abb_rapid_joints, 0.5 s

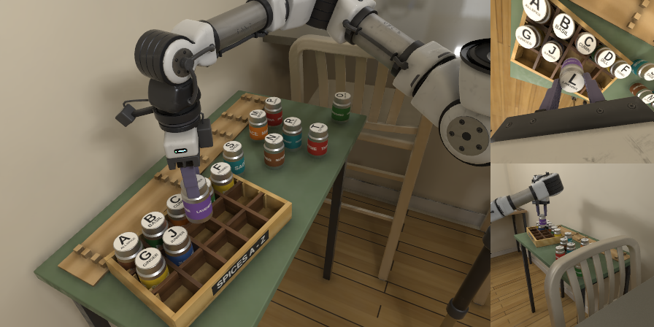R joints 27 109 -84 107 -70 90 45, 643 230 173, -1 0 -100, 60 -80 0, 43. Torso joints 586. Base. Camera 297 578 585, 44 -65 -62, -86 -51 -7
MoveAbsJ [26.7,109.3,-84.5,107.3,-69.7,89.6,44.6], vmax, fine, tool0;
g_MoveTo 43.1;
Set_torso [586.3];
Set_base [0.0,0.0,0.0];

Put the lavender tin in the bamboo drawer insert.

MoveAbsJ [26.7,107.7,-87.2,108.9,-72.2,87.2,46.2], vmax, fine, tool0;
g_MoveTo 34.4;
